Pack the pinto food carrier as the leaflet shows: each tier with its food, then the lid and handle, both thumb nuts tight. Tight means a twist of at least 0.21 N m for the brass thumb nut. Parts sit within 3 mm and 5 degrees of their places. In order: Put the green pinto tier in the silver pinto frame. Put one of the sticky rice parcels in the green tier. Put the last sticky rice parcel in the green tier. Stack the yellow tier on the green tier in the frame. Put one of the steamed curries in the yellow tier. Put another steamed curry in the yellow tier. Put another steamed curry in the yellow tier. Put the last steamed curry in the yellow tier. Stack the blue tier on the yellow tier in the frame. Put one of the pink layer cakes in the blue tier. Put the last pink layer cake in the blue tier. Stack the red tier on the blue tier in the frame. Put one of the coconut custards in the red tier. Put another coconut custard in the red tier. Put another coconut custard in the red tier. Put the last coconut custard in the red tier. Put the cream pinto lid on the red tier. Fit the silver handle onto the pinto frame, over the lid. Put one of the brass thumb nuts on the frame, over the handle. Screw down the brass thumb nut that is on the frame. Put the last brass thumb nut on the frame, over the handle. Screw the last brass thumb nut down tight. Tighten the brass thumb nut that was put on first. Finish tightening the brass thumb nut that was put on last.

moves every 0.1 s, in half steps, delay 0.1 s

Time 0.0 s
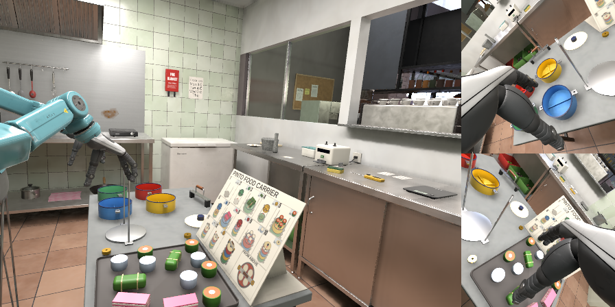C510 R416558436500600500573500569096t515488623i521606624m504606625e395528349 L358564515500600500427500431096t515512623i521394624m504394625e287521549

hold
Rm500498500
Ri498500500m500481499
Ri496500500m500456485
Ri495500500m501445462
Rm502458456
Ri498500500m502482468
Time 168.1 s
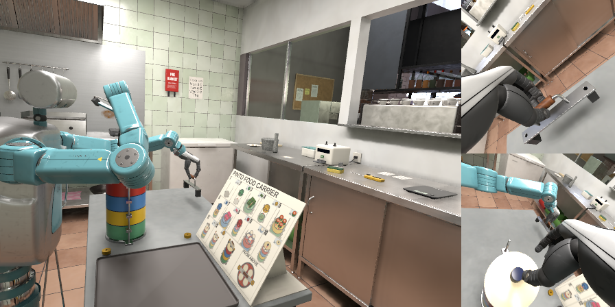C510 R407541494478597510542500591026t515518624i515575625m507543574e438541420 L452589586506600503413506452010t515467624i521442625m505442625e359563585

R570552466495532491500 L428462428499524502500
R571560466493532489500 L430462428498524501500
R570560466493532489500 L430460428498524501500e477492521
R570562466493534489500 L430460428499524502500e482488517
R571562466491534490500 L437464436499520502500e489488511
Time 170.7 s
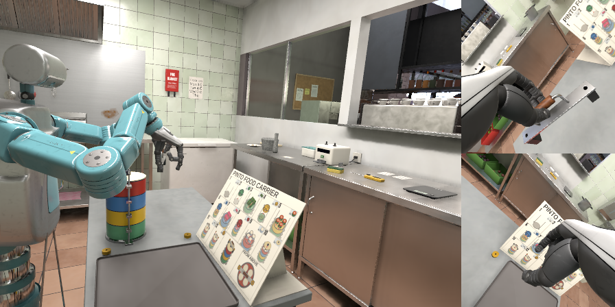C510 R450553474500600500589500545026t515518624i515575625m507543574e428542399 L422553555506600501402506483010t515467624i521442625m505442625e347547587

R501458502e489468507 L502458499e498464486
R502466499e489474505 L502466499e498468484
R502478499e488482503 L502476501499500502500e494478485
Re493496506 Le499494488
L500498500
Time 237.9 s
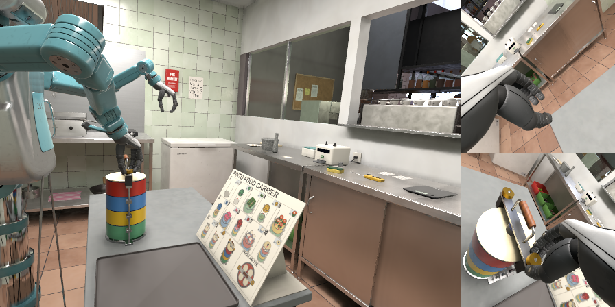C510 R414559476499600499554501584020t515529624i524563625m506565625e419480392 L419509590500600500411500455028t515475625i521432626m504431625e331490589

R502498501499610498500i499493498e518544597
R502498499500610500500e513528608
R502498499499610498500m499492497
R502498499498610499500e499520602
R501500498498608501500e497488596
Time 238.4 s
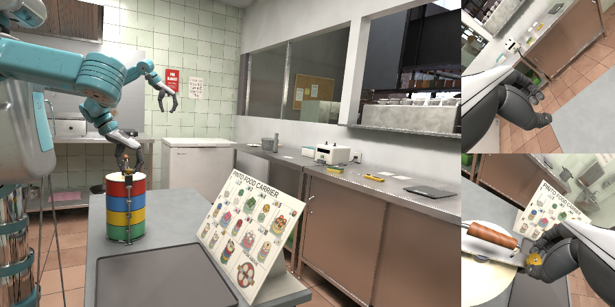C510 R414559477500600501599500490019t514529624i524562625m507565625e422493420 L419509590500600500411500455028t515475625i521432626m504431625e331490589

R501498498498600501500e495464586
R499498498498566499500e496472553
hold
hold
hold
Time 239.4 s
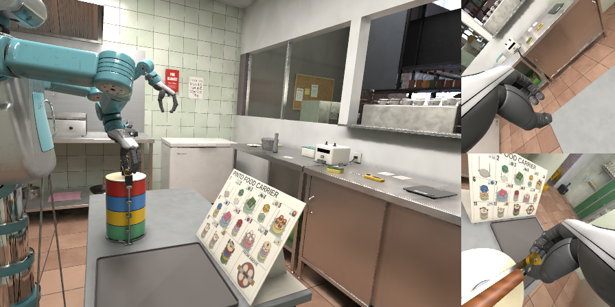C510 R414559476500600500584500446021t516528624i525564625m506565625e422484431 L419509590500600500411500455028t515475625i521432626m504431625e331490589

R499500498500388500500t499499500i500502500m500503500
R500500500500388500500t499498500i500502500m500503500
R498500501501388502500t499498500e494492381
R498498499501388502500e484508367
R499498498502388499500t500503500i499497500m500497500e475512378
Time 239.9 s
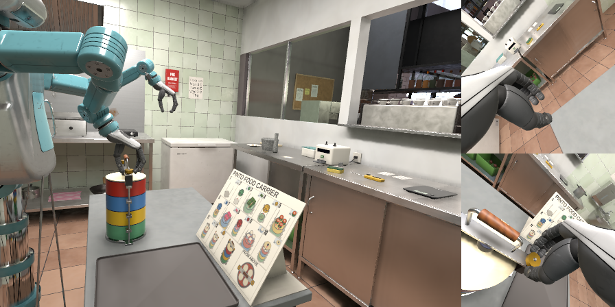C510 R414559476500600499591501541027t515525624i524567625m506569625e423477409 L419509590500600500411500455028t515475625i521432626m504431625e331490589

R500500500502386499500t500505500i499495500m500495500 L500500500
R500500500502394501500i499495500
R501498502504434501500t500504500i500500499m500501500
R501498502504484501500i500496499m500499499
R500500500500542500500t501509497i499494498m500496498e498548486
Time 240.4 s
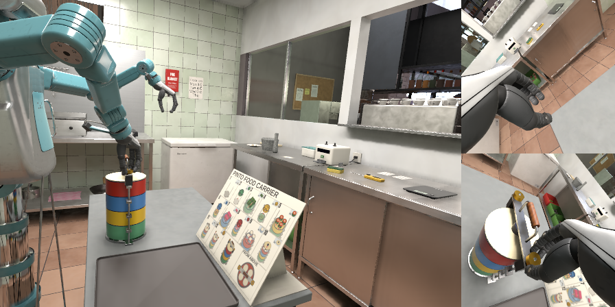C510 R414559476500600499526500597022t515528625i524565626m506566625e419472392 L419509590500600500411500455028t515475625i521432626m504431625e331490589

R500500500498586501500t502511497
R502498499500606500500t502509498
R502498499502610499500t502509498i499494499m500495499e518548572
R500498500501612498500t502511497i499493498
R500498500499610498500t502513496i499492498m500495498e515532608
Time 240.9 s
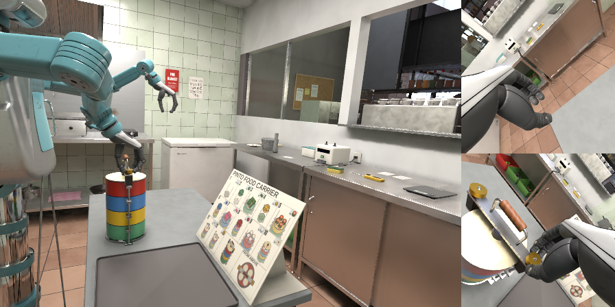C510 R414559476499600500587501549020t515529624i524564626m507564625e422488403 L419509590500600500411500455028t515475625i521432626m504431625e331490589

R502500499499610498500t502514496m499494498e506530606
R500500500498610499500e500522599
R500498500498608501500t502515496e497494594
R500498500498600501500t502511497i499494498m500497499e495466586
R500498500499566498500t501504499i499498499m500499499e496464555
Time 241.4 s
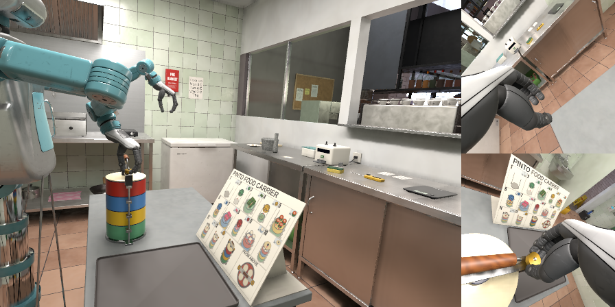C510 R414559476499600500592501461019t515529624i524564625m506563625e422491424 L419509590500600500411500455028t515475625i521432626m504431625e331490589

R499498498499520498500t500499500i500501500m500501500e498472523
R501498498500462500500t500499500i500501500m500501500e503460495
R502500499500416500500t500498500i500502500m500502500
R500500500500394500500t500498500i500502500m500503500
R499500498500388500500t500497500i500503500m500503500
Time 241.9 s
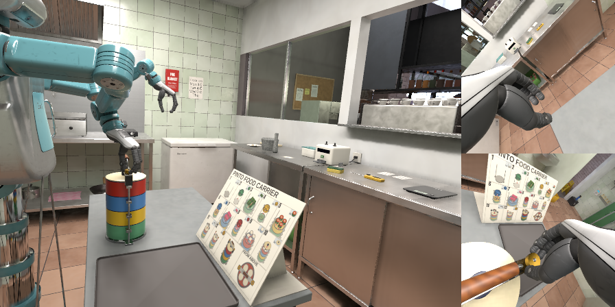C510 R414559476500600500593500462024t515527624i524565625m506565625e422481429 L419509590500600500411500455028t515475625i521432626m504431625e331490589

R499500498501388502500t500498500
R498500501501388502500e494494381
R498498501501388502500i500501500e483516370
R499500498502390499500t501503500i499497500m501498501e475516378
R502500499502390499500t501505500i499495500m501496501
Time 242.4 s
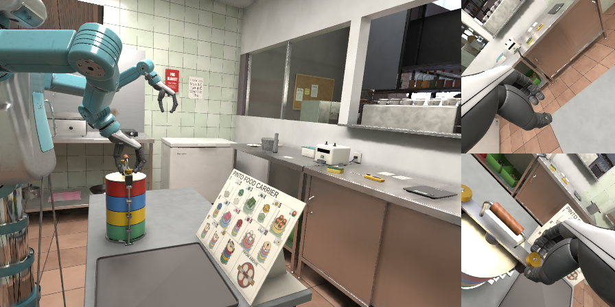C510 R414559476499600499574501567029t514524624i524569625m506568625e421478397 L419509590500600500411500455028t515475625i521432626m504431625e331490589

R500500500502396501500i500495500m500496500
R501498502502434501500t500504500i500499500m500500499
R501498502502484501500t500504500e497500490
R498500501501542502500t500505499i499496499m500496499
R499500498500586500500t501511497i499493498m500493498
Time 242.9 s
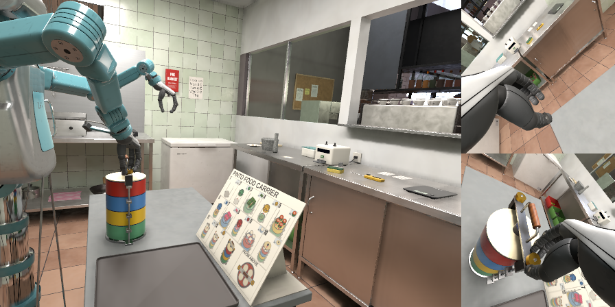C510 R414559476500600499526500597023t515528625i524566626m506566625e419473392 L419509590500600500411500455028t515475625i521432626m504431625e331490589

R502498499502608499500t502515495i499491497m499490497e513562538
R502498501502612499500
R502498501499612498500t502513496i498491498e520542596
R502498499499610498500e515530608
R502498499499610498500
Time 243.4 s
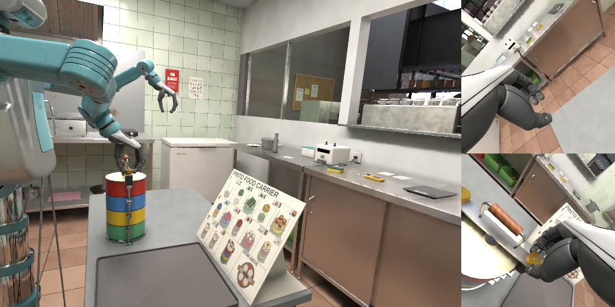C510 R414559476499600500595501530019t515530624i524564625m506564625e423489409 L419509590500600500411500455028t515475625i521432626m504431625e331490589

R500498500498610499500t501514496m500494498e500524598
R499498498498610501500e496490599
R499498498498602499500t501511497i499494498m500496498e495462588
R499498498499566498500t500504499i500498499m500498499e496466553
R499498498499520498500t500499500i500501500m500501500e498470523
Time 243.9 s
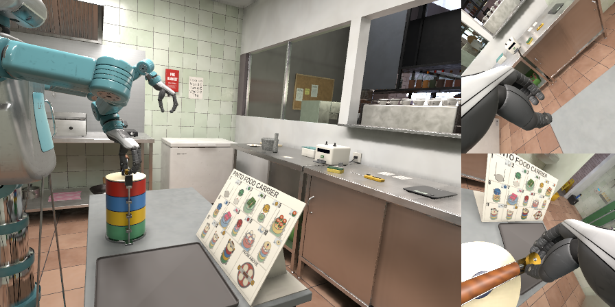C510 R414559476500600500580500440020t515529624i524564626m506564625e422487431 L419509590500600500411500455028t515475625i521432626m504431625e331490589

R501498498500460500500t500499500i500501500m500501500e503460495
R501500498500414500500t500498500i500502500m500502500
R499500498500394500500t500498500i500503500m500503500
R500500500500390500500t500498500i500504500m500503500
R500500500501388502500t500498500
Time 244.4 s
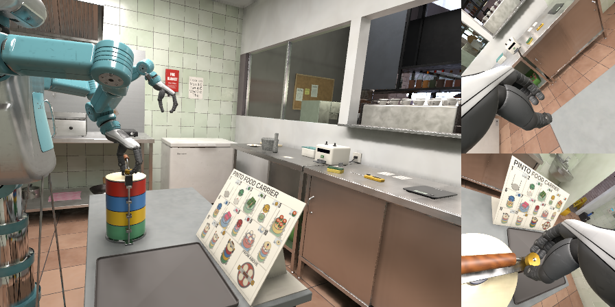C510 R414559476500600500598500481026t516526625i524567626m506566625e423480425 L419509590500600500411500455028t515475625i521432626m504431625e331490589

R498500501501388502500e495498377
R496498501501388502500m500501500e483524364
R499498498502388499500t500504500i500496500m501498500e474518374
R502498499502388499500t500506500i500494500m501496500
R500500500502394501500i500494500
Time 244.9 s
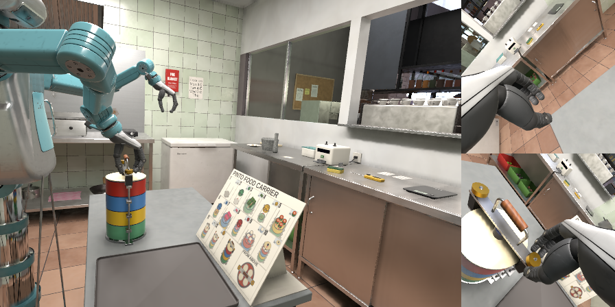C510 R414559476500600499568501574029t516525625i524569626m506568625e421479396 L419509590500600500411500455028t515475625i521432626m504431625e331490589

R501498502504434501500t499505500i500499500m500501500
Rt499500500i500498500m500499500
Rt500507498i499496499m500497499
Rt500512496i499493498m500494498
R502500501t501516495i498491497m500492497
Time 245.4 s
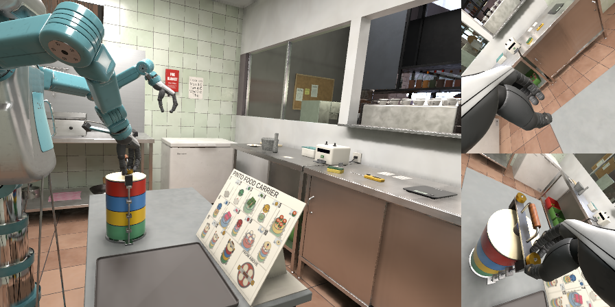C510 R414559476500600500525500597022t516529625i524565626m506566625e419472392 L419509590500600500411500455028t515475625i521432626m504431625e331490589

hold
R502500501500508500500i499492498
R502500501498544501500m499493498
R502500501498586501500e507558511
R502500501499606498500
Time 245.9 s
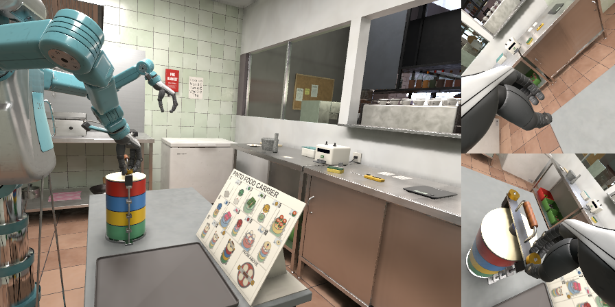C510 R414559476499600499545501589019t516530624i524563625m507565625e419476391 L419509590500600500411500455028t515475625i521432626m504431625e331490589

R505500503501610498500e521544575
R504500501501610498500
R504500499499610498500
R502500499498610501500e504542598
R502500499498610501500e499522600
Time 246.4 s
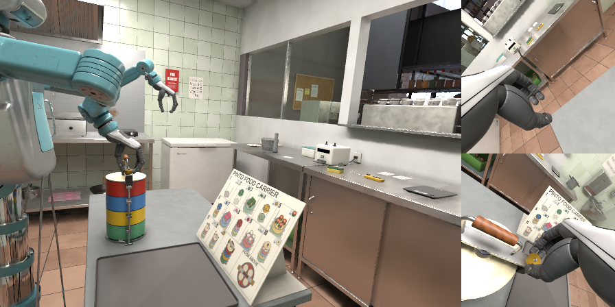C510 R414559477500600501599500510019t516529624i524562625m506564625e423489409 L419509590500600500411500455028t515475625i521432626m504431625e331490589

R501500498498610501500e496492597
R499500498498602499500t501512497i499495499m500495498e495468586
R499500498498566499500t500504499i500498499m500498499e496468555
R499498498500520500500t500499500i500501500m500501500e498470523
R499500498500462500500t501498500i500501500e504462493
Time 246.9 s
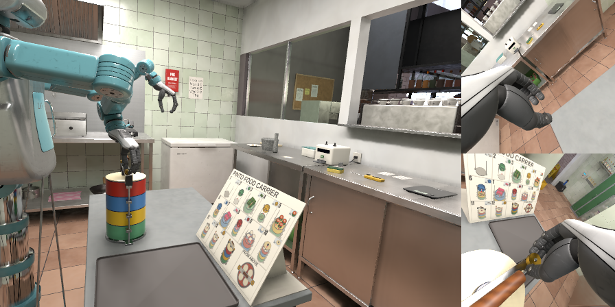C510 R414559477500600500577500436020t514529624i525563625m506565625e422488431 L419509590500600500411500455028t515475625i521432626m504431625e331490589

R499500498500414500500t501498500i500502500m500502500
R499500498500392500500t500498500i500502500m500503500
R502498499500388500500t499497500i500504500m500503500
R500498500500390500500
R498500501501390502500t500499500i500504500e495494383
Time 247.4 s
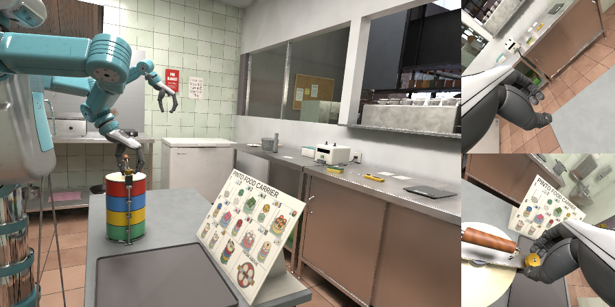C510 R415559476500600499599500512028t515525625i525567626m506568625e423479421 L419509590500600500411500455028t515475625i521432626m504431625e331490589

R498500501501388502500i500502500e485512369
R500500500502388499500t500504500i499496500m500497500e476514376
R502498499502388499500t500506500i499494500m500495500
R502498501502396501500t500506500i499494500m500495500
R501498502504434501500t500501500i500498499m500495500
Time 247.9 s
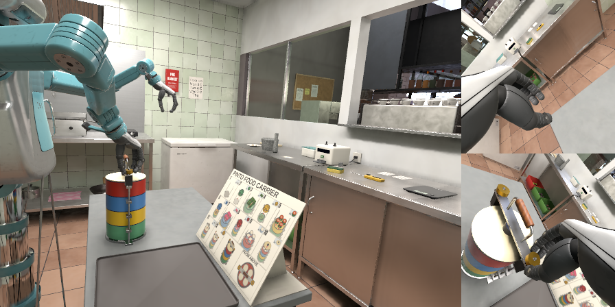C510 R415559476501600498535501594025t515527625i523569627m506565625e419474393 L419509590500600500411500455028t515475625i521432626m504431625e331490589

R497498503502484501500m500495500
R492498502501540502500m500495500e498548486
R494498500501584502500m500495500e503572503
R500498500502608499500t501506499i500499500m500498499
R502500501502612499500t502511497i499496499m500494496e518550574
